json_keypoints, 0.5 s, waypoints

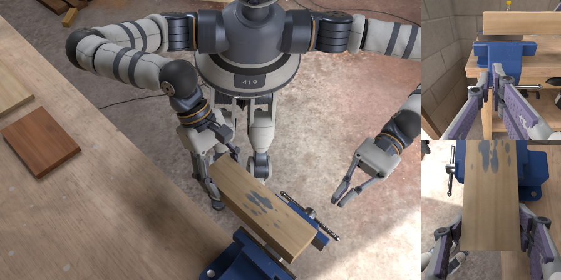R 476 -78 164, 38 37 -85, 70 -71 0, 69. L 493 174 109, 68 -69 -23, -71 -70 0, 4. Camera 854 -94 837, -57 -2 -82, -2 100 -1
{"right": {"points": [430.7, -122.2, 266.1, 444.3, -45.7, 164.3, 507.2, -109.3, 164.2]}, "left": {"points": [411.2, 257.0, 135.6, 484.7, 165.3, 108.6, 502.1, 182.4, 108.5]}}

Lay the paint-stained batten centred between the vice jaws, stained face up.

{"right": {"points": [466.7, -85.3, 205.7, 484.4, -12.1, 104.1, 540.4, -68.9, 104.2]}, "left": {"points": [437.2, 236.4, 122.0, 513.1, 146.8, 95.3, 527.2, 161.0, 95.3]}}
